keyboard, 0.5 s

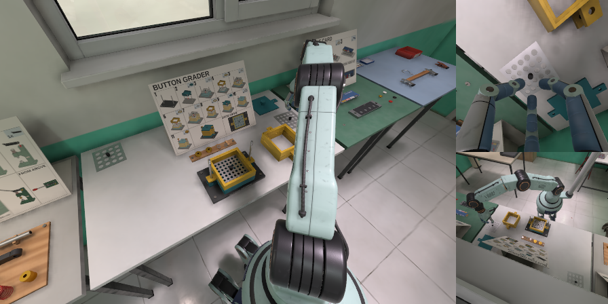R 316 542 738, -1 100 0, -77 -1 64, 27, tips 0 -22 147, 19 11 146, -18 10 146. Base. Camera 631, 0 77 64, 100 0 0

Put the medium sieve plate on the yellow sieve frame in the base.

> d2 f18 w5 q1 l1
